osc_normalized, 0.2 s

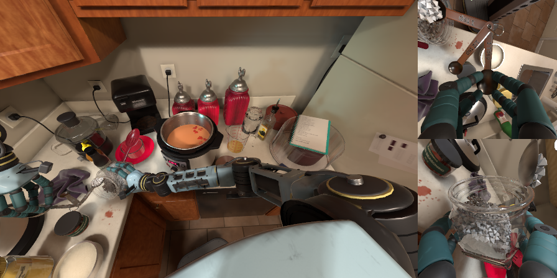R 512 205 121, 58 76 -27, 52 -9 85, 104, tips 18 -59 132, 19 61 131, -19 58 132, -19 -57 131. L 428 363 255, -41 9 -91, -90 14 42, 13, tips 19 14 130, 19 -15 131, -19 -16 131, -19 15 131. Base. Head -25 49. Camera 127 -28 675, 59 -28 -76, -42 -91 0

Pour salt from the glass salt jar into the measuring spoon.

[0.007, 0.000, 0.005, -0.005, -0.016, 0.006, -0.60, 0.000, 0.000, 0.000, 0.000, 0.000, 0.000, 0.000, 0.000, 0.000, 0.000, 0.000, 0.000, 0.024, -0.029, 0.014, 0.018, 0.081, 0.038, 1.00, 0.000, 0.000, 0.000, 0.000, 0.000, 0.000, 0.000, 0.000, 0.000, 0.000, 0.000, 0.000, 0.000, 0.000, 0.000, 0.000, 0.000]
